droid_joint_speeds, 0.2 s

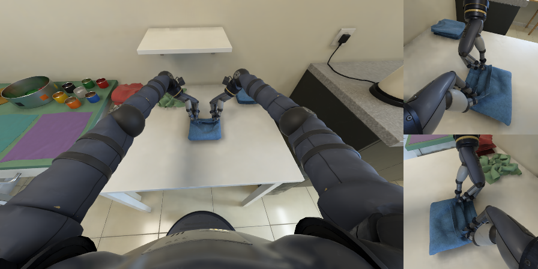R joints 71 18 -66 42 98 -85 -18, 604 -110 46, -61 11 -79, 57 74 -34, 0, tips 13 40 125, 22 51 126, 3 54 125, -12 47 121, -28 49 110. L joints 76 -4 -68 13 103 -84 -31, 612 1 48, -62 -11 -78, -50 82 28, 0, tips 17 -37 125, 22 -52 126, 8 -52 126, -12 -47 122, -28 -49 109. Torso joints 629. Base. Camera 125 -6 552, 60 -4 -80, -7 -100 0

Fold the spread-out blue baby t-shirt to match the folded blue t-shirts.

[0.00, -0.03, 0.01, -0.08, 0.01, -0.02, -0.05, 1.00, 0.000, 0.000, 0.000, 0.000, 0.000, 0.000, 0.000, 0.000, 0.000, 0.000, 0.000, 0.000, 0.000, 0.000, 0.000, 0.02, -0.07, 0.00, -0.14, 0.00, -0.01, -0.07, 1.00, 0.000, 0.000, 0.000, 0.000, 0.000, 0.000, 0.000, 0.000, 0.000, 0.000, 0.000, 0.000, 0.000, 0.000, 0.000, 0.000, 0.000, 0.000, 0.00]
